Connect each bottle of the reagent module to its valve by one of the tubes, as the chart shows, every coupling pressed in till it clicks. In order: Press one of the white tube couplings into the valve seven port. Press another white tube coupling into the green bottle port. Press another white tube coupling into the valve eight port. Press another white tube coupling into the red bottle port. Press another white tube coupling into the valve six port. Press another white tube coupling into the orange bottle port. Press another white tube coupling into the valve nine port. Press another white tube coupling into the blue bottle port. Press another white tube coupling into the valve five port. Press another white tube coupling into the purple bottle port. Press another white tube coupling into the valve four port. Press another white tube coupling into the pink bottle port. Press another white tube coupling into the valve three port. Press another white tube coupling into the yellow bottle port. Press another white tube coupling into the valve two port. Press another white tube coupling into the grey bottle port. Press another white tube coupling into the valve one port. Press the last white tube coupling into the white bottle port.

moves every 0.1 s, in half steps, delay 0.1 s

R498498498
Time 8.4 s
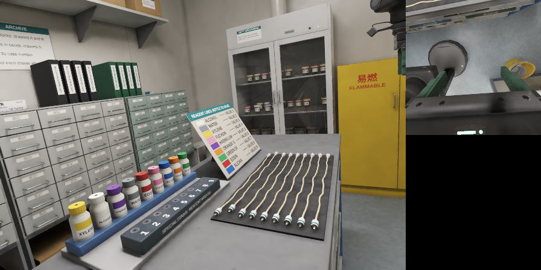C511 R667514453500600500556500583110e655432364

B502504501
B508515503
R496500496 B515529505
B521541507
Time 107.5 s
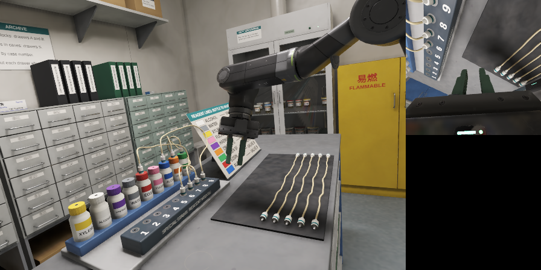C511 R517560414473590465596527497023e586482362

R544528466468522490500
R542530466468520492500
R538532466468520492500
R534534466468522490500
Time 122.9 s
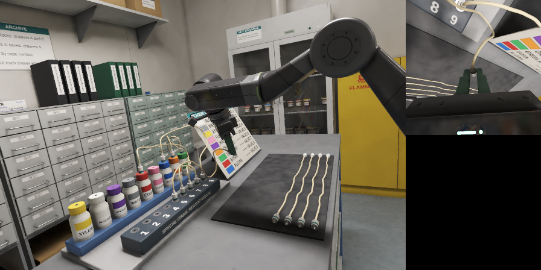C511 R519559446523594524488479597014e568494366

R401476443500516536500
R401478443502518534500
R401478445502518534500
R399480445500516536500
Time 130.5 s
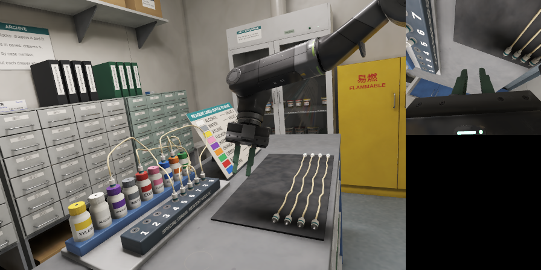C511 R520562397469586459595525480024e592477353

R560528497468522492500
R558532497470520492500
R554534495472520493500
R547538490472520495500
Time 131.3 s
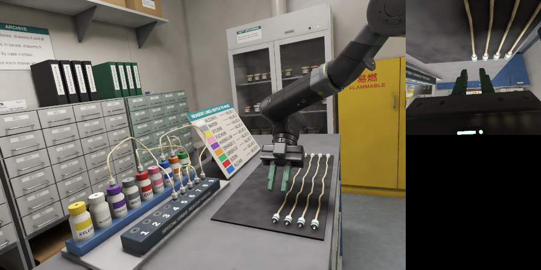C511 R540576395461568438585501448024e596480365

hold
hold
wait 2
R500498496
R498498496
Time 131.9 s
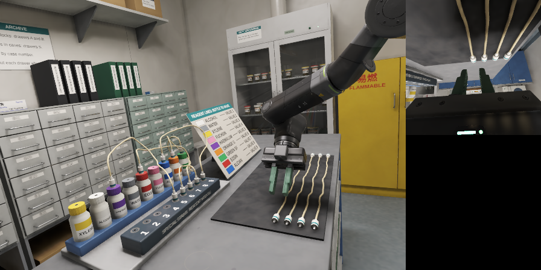C511 R540577395460567437585500447024e596480365

hold
hold
hold
R493506484500498500500
R482516469500496500500
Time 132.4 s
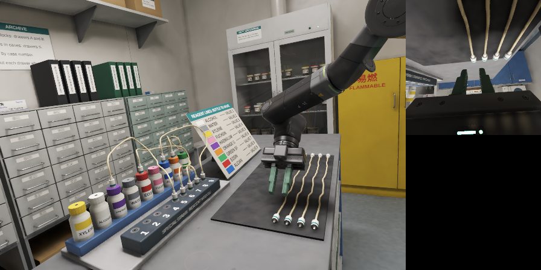C511 R540577395460567437585500447024e596480365

R476528465502496500500
R480534467502496500500
R487534477
R495530488500498500500
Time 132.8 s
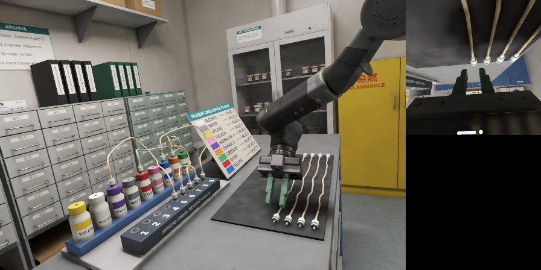C511 R536582388462567436586500449024e592481364

R500524496
R502518498
hold
hold
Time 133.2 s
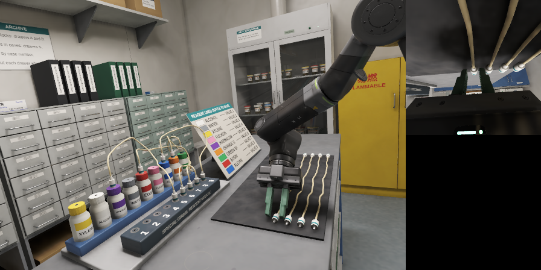C511 R535588387463567436587500450024e590483367

R502498498500500500476
hold
hold
hold
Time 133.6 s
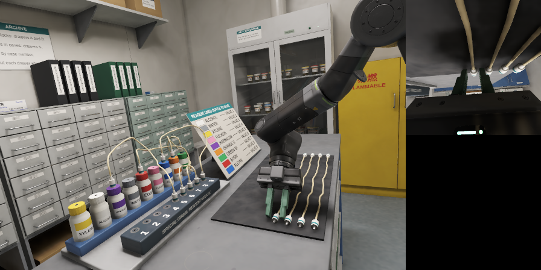C511 R535588387463567435587500450024e590483367

hold
hold
hold
hold
R498490500504498500500
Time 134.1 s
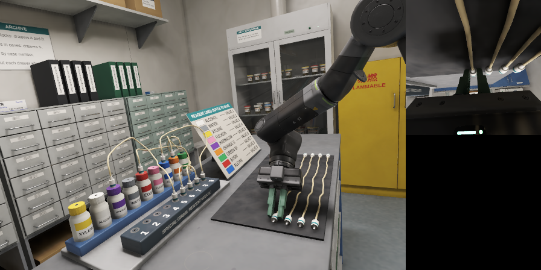C511 R535588387463567435587500450013e590483367

R496478500510494503500
R490468499518488505500
R484462501524484505500
R478460503528480505500
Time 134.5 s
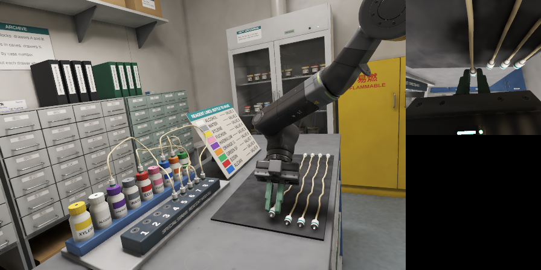C511 R533584387465572440590506456013e591481363

R472462503530478508500
R468466504530478508500
R464470506530480508500
R460472506530480508500
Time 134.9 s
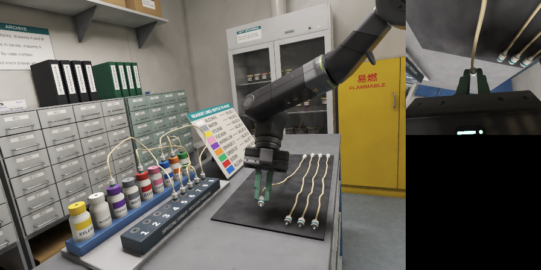C511 R528577388470581450594517471013e592477355

R460476506532478508500
R458478506532478508500
R456478506530478508500
R454480508530478508500
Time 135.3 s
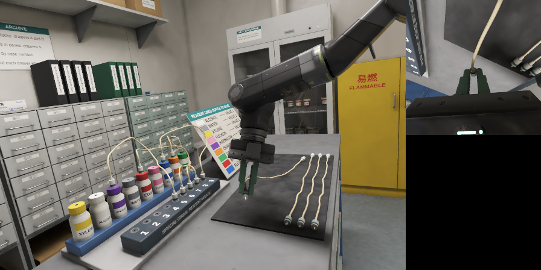C511 R518572390472589465596527492013e591476350

R455482510532480508500
R453484510532480510500
R454484508530478510500
R452486507530478508500
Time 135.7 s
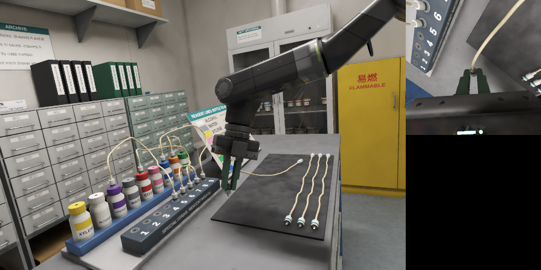C511 R507567392470594483593532517013e589476346

R451488509532478508500
R451488509532478508500
R451490509530480508500
R449492509530480508500
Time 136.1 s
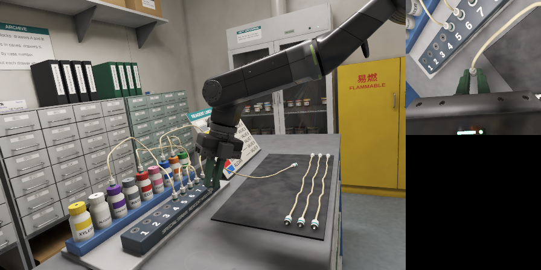C511 R496565394467594499586531540013e586477343

R449494509532478508500
R449494509532478510500
R449496509532478510500
R449502511530478508500
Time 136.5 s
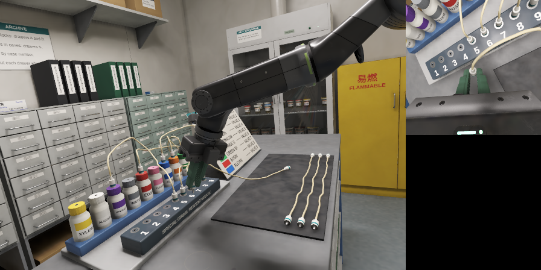C511 R484564397460590515577524560013e581478341

R449506511530478508500
R451508511532478510500
R455512514532480510500
R459516514530480508500
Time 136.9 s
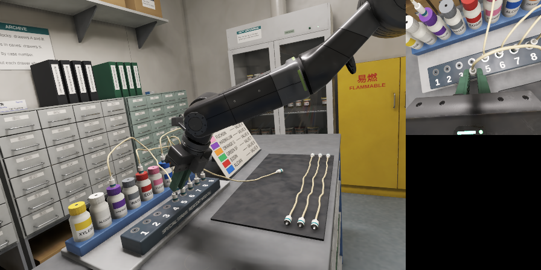C511 R473566399451583527564513576014e576481341

R465520512526482507500
R478518509520486507500
R488512505514490505500
R496504504
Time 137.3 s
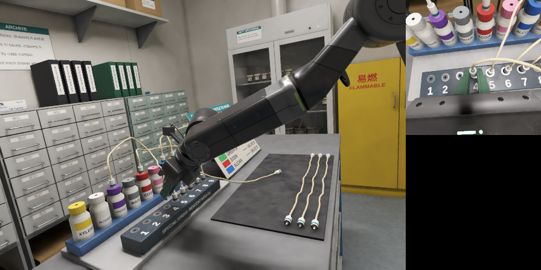C511 R466570402444575535554502584014e571484341

R500500502502498500500
hold
hold
hold
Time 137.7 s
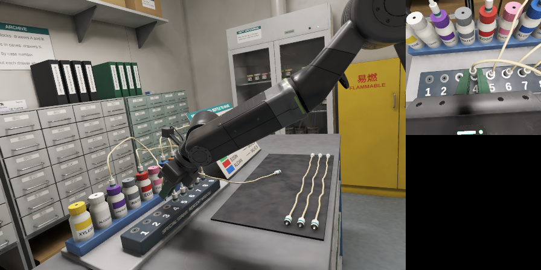C511 R465570402443574535553500585014e570484342

hold
R504498500
hold
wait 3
R502512500
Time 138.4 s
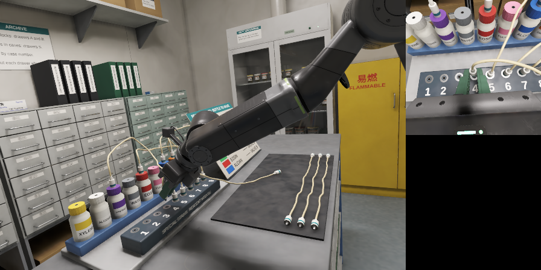C511 R466570402443574535553500585014e570484342

R504522500
R502524500
R502520498
R502520498
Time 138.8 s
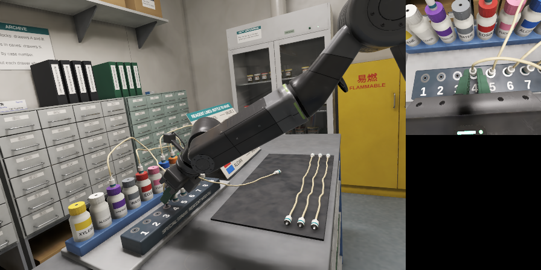C511 R466575402443574535553500585014e569485342

R504522498
R504526498
R504530498
R504530498
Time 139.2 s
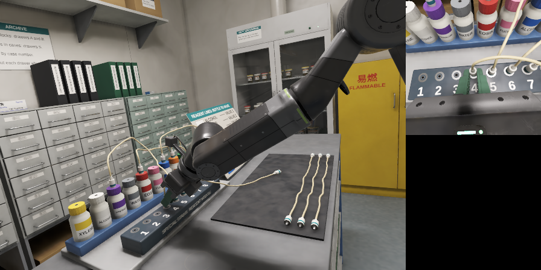C511 R466577402442573536553500585014e568486343

R504520498
R504508498
R504498498
R504496498
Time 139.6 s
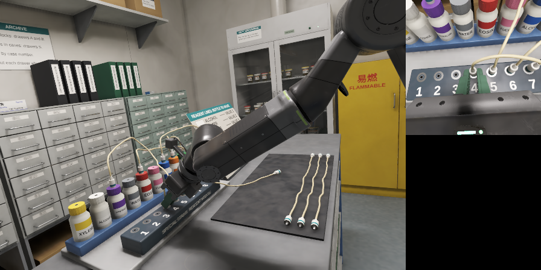C511 R466578402442573536553500585014e567486343

R504494498
hold
hold
R502498498
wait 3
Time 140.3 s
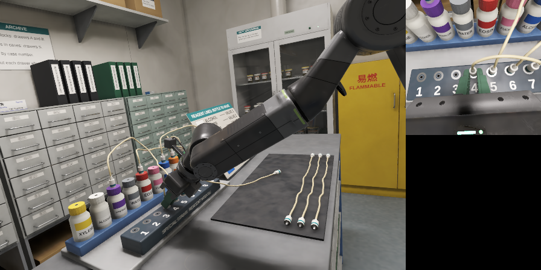C511 R466578402443574535553500585014e567486343

R504498500500500500510
hold
hold
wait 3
R504494498
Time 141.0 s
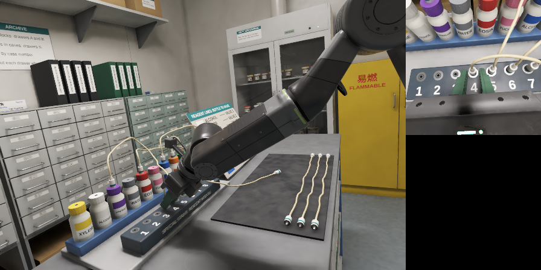C511 R466578402443574535553500585024e567486343

R510486495
R520476493500498496500
R536468494501496490500
R550462501499492482500
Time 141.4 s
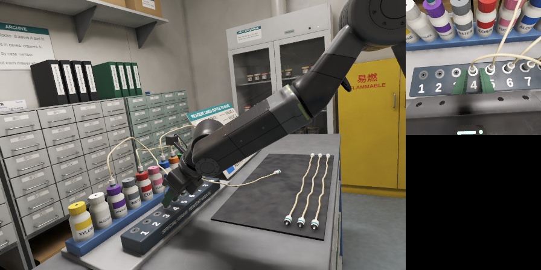C511 R468575402444575535552499585024e570484342

R562462507499486474500
R563468513500484470500
R565474521500482466500
R567482530498482464500
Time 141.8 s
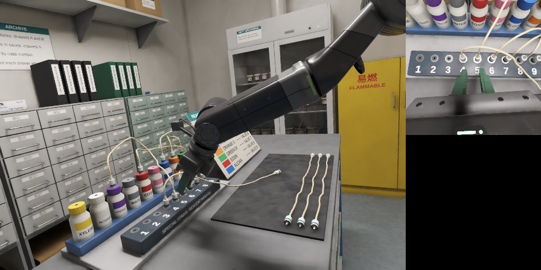C511 R480567403454584531544491590024e578480341

R568486534498482466500
R568490538500484466500
R566492540500484464500
R564496541500482464500
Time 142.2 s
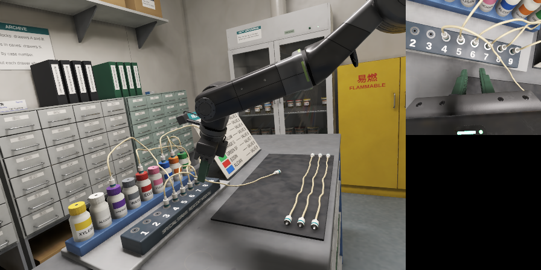C511 R494564410473593525528483594024e580479344

R564498545500482466500
R564500545500482466500
R562502545500484464500
R560502547500484464500
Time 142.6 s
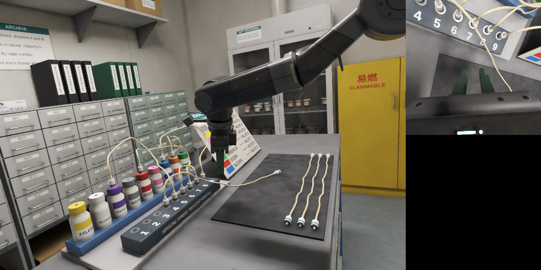C511 R507564420495597523509478597024e579481350

R560506547500482466500
R559506549500482466500
R558506549500484466500
R558508549502484466500
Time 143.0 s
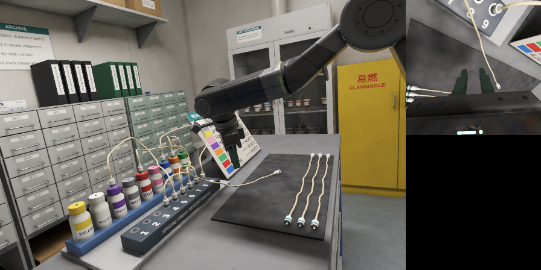C511 R520565430517596523490478597024e575485356

R558510549502482466500
R558512549500482466500
R554514549500482466500
R554516549500482466500
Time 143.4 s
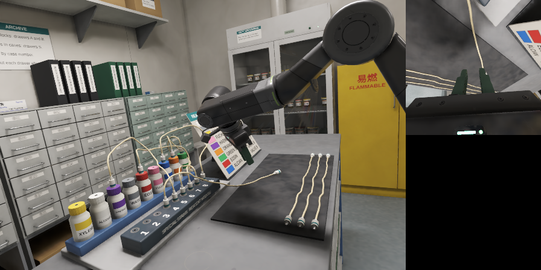C511 R532567442537589527473483595024e572490363

R554518549500482466500
R552522545502484466500
R546526540502484468500
R536526532501486472500
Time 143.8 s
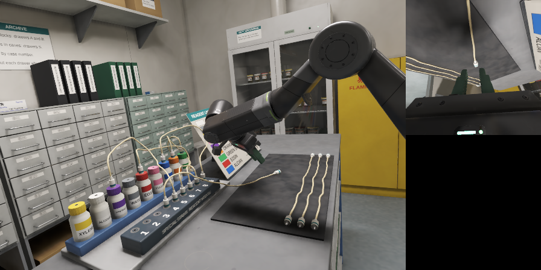C511 R543572453555577532457492590024e569495369

R527522521501488478500
R517514513501492488500
hold
R502500498500500498500
